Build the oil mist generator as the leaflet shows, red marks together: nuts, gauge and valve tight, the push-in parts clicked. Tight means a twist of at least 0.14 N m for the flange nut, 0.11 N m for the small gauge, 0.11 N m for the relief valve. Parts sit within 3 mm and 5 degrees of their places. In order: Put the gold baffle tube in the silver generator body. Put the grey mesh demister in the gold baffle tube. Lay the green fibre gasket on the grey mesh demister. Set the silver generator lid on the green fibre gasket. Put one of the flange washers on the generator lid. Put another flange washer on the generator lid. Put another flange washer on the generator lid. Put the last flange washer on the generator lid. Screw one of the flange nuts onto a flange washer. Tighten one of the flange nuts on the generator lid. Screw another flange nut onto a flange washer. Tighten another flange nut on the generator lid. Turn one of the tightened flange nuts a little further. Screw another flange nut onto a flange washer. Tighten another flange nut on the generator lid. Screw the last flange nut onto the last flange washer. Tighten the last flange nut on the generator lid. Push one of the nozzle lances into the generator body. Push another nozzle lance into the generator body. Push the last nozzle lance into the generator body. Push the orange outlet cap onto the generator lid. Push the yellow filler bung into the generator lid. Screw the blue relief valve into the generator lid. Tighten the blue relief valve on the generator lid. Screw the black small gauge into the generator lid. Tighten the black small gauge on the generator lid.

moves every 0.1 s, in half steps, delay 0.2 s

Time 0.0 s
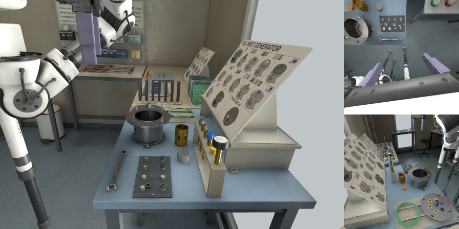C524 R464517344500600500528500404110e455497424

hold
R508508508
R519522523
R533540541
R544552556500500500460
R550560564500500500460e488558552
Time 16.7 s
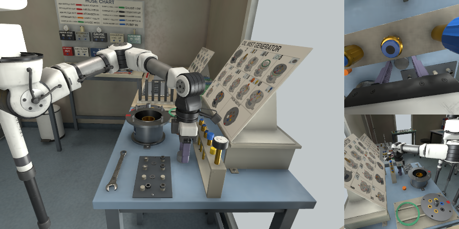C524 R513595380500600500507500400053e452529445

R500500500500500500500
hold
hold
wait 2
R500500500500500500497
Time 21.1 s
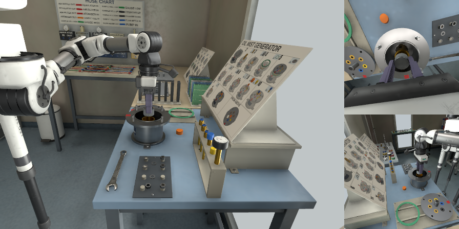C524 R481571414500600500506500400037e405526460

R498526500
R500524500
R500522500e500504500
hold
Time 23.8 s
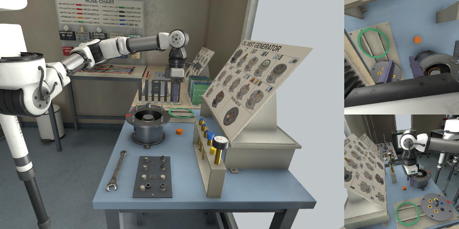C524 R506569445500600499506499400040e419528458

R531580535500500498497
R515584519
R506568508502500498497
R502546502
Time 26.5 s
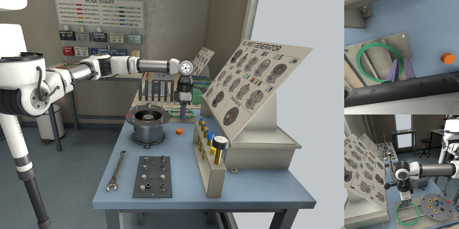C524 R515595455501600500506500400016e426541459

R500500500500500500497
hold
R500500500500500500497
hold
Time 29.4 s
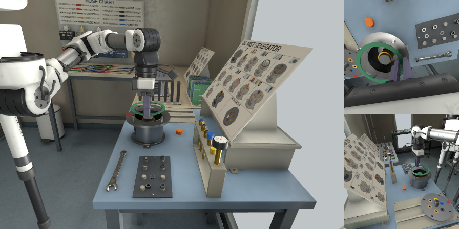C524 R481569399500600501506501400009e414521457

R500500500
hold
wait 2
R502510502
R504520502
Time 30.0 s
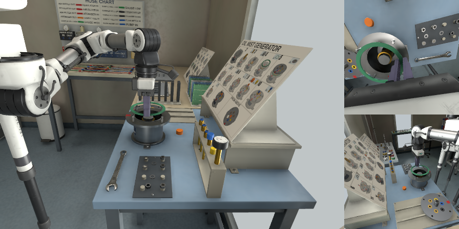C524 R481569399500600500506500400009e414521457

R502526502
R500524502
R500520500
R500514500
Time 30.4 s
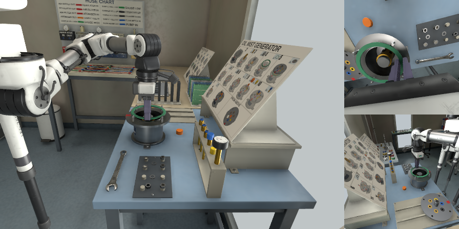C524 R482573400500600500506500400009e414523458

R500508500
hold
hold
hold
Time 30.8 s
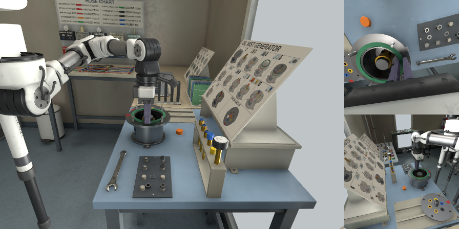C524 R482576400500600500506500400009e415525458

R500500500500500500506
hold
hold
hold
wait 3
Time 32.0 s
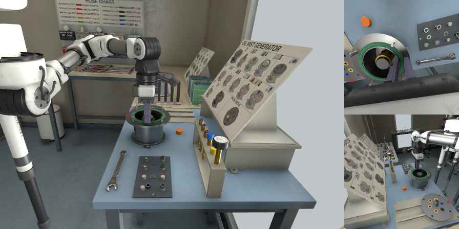C524 R482574400500600500506500400015e414524458

R496488552e462504505
R493502578500500500523e446516508
R491510598
R488512606
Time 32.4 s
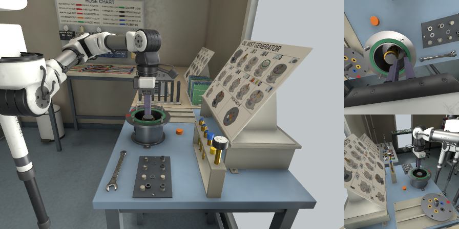C524 R481570407500600500506500400015e410523458

R488512612
R488510612
R488512610
R488512610
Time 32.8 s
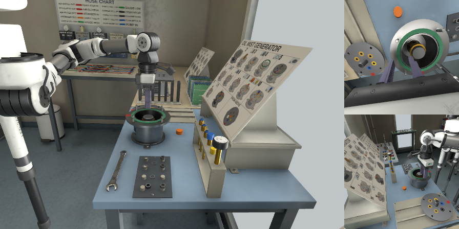C524 R478572430500600499506499400038e397530460

R490512612
R490510606
R491510578502500502500
R496506546502502500500e500518502
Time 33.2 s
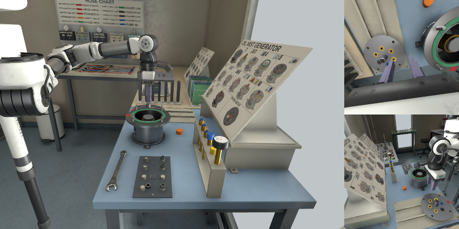C524 R476575453501600499506499400038e389535460

R503504528e524592511
R499508524502500500500
R497510516500498502500
R496502506
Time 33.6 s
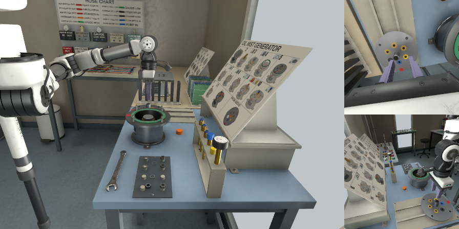C524 R475576463501600500505500400038e390543461

hold
hold
hold
hold
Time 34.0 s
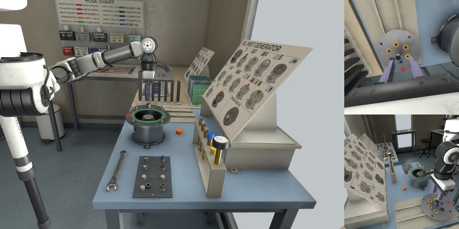C524 R474577465500600500506500400038e391548462

R500502502500492500500
R500508504500484500500
R500512508500476500500
R498514510500470500500
R498514510500468500500
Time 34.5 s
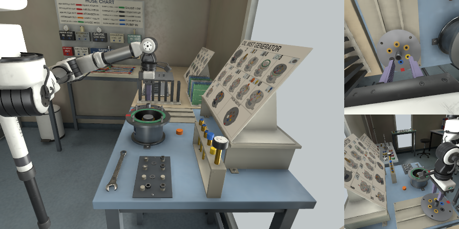C524 R474577465500600500511500401038e390548462

R498514510500470500500e490494500
R498512508500476500500e486480498
R498508506500484498500e488478498
R500504502500492500500
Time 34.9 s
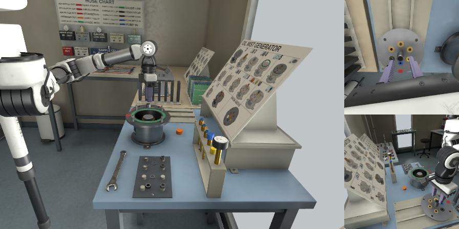C524 R474580467500600500532500405038e389548461

hold
hold
hold
hold
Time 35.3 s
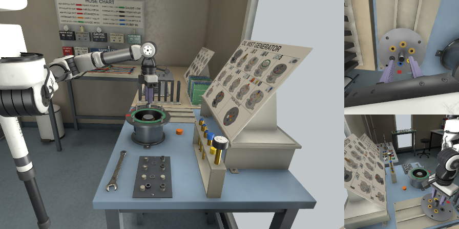C524 R474582468500600500540500408038e388545461

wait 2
R498522500e488490498
R496542500e486490498
R498548500e484498497
R500542500502500498500e492512500
R500526500
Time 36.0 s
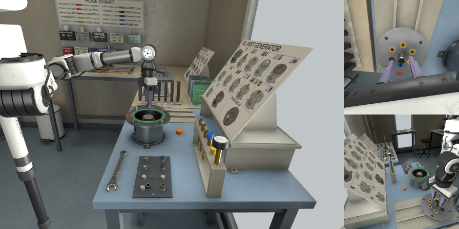C524 R474586468500600500540500408038e387544461

R500508500
hold
hold
R500498500500500500462
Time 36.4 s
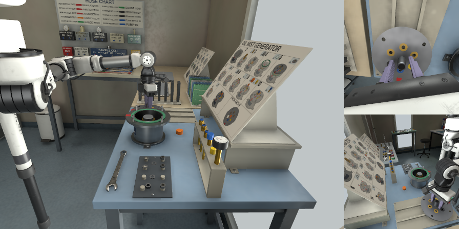C524 R473592467500600501540500408038e385546461

hold
hold
hold
hold
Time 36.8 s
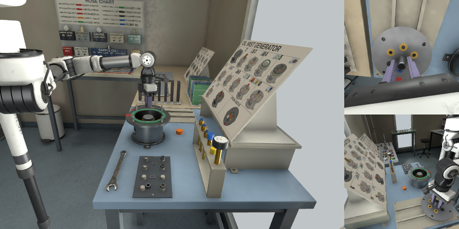C524 R473591467500600501540500408023e385546461

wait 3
R500476500e506496500
R500450500e508478500
R500418494e506434496
R503398484e504414492
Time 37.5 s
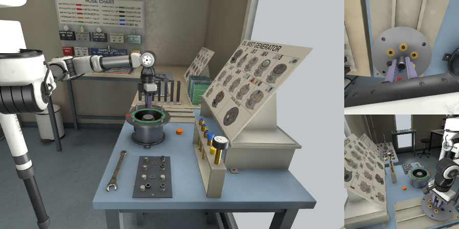C524 R473590468500600500540500408021e386546461

R505402458e506428490
R508418434
R511442412
R512464398
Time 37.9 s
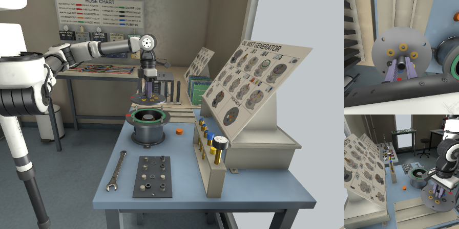C524 R474572463501600501540500408021e387532459

R514478392
R514484390498500500500
R514486388
R514486390e542470495
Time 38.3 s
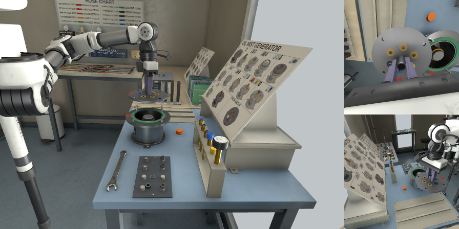C524 R477564443500600501540501408021e391525459

R513490402e542468493
R511498420
R506514450
R503526476
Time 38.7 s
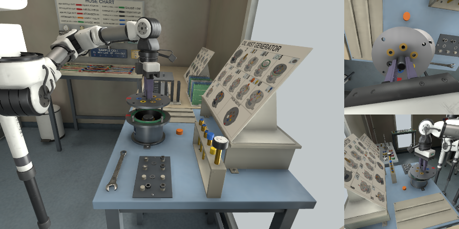C524 R480561421500600500540500408021e400519458

R500520494
hold
hold
R500496500
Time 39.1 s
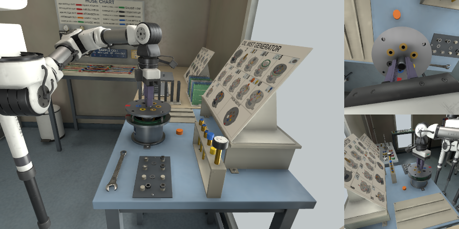C524 R481565414500600500540500408021e404520458

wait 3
R500500500
R500504500
R500508500
R500510500
R500510500
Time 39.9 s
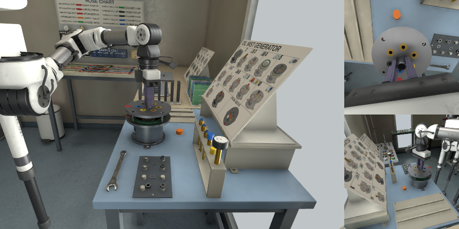C524 R481566414500600500540500408021e404520458

R500508500
R500508500
R500508500
R500508500
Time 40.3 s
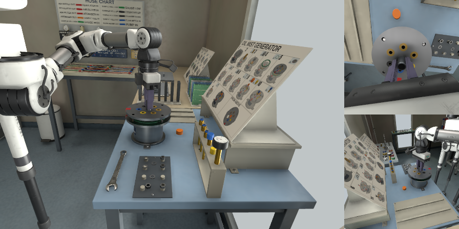C524 R481569414500600500540500408021e404521458

R500508500
R500508498500498500500
R500506498
R500500500
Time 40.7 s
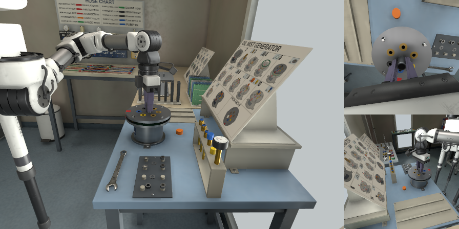C524 R481571414500600500540500408021e404522459

hold
hold
R500500500500500500510
R500500500500500500509
hold
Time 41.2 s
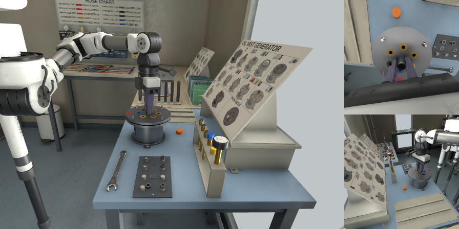C524 R481572414500600500540500408021e404523459

hold
hold
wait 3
R500492500
R500482500
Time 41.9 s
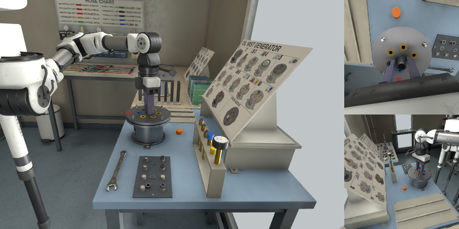C524 R481572414500600500540500408030e404523459

R500468500
R500460498
R502454490
R505458476
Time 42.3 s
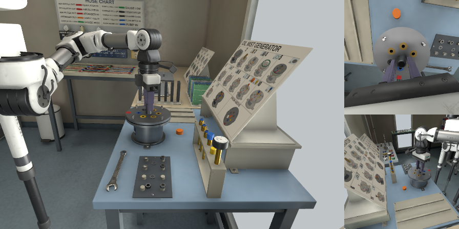C524 R481568414500600500540500408030e404521458

R512480452e530472489
R517506427500500500491e550476488
R521524409e567478484
R523530401e589500485
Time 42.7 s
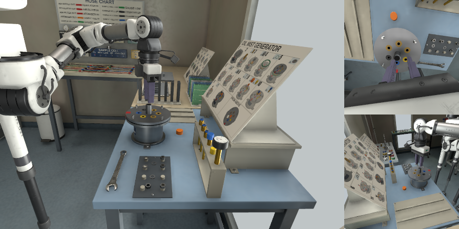C524 R482561409500600500540500408030e408516456

R524534399e601518485
R523540401e599514477
R521558413
R514574428
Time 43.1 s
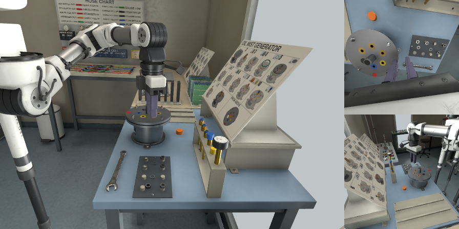C524 R487566389500600500540501408021e425515453

R510588454
R507588476
R502572490
R500548498
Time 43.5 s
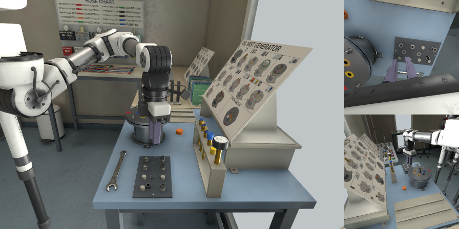C524 R490581374500600500540501409021e441518448

R500524500
R500508500
hold
hold
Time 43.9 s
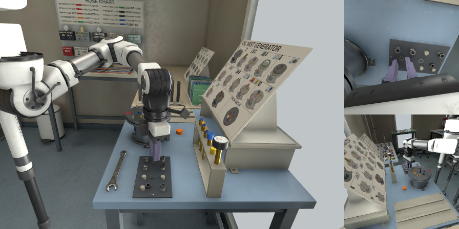C524 R491592373500600500540500409021e444523448

hold
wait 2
R498512500
R496526500
R496530500
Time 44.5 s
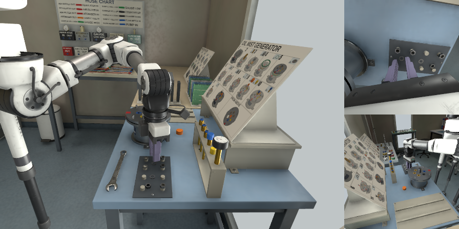C524 R491593373500600500540500408021e444523448

R500524502
R500514500
hold
R500502500500500500497
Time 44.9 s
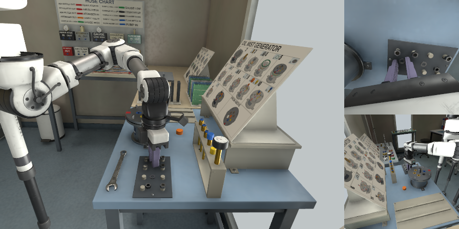C524 R490598373500600500540500408021e445526449

hold
hold
hold
R500502500500500500497
hold
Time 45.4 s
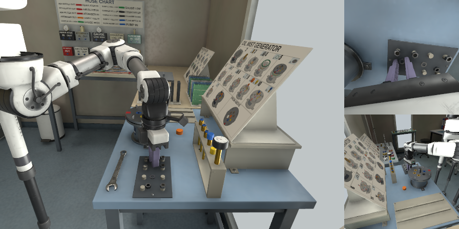C524 R490598373500600500540500408018e445526449

R500502500500500500497
hold
hold
R500502500500500500496
R500502500500500500509
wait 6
R500482500
R500458500
R498430506
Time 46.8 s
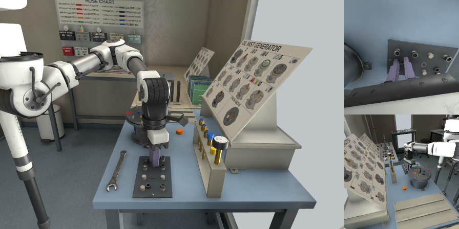C524 R490598373500600500540500408014e445526449

R492412512
R481408527
R468416543
R456432559
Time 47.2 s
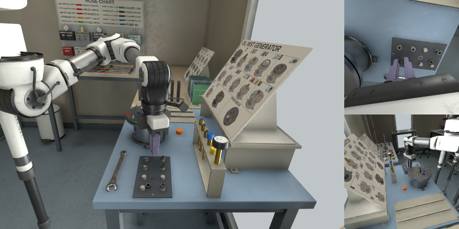C524 R490585374500600500540500408014e441520449

R448448570
R445460576
R445468578
R452474568
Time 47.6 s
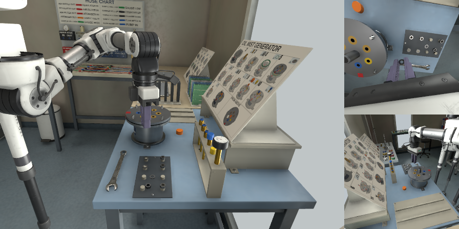C524 R481570385501600500540500408014e424517454

R460480555
R475496533e454508504
R487508518
R496510506
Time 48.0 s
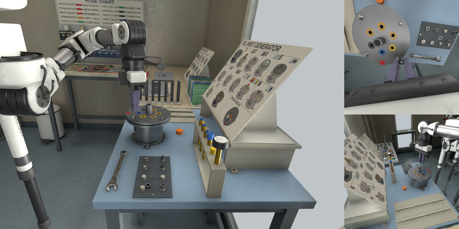C524 R471564399501600500540500408014e405522458

R500504502
hold
hold
hold
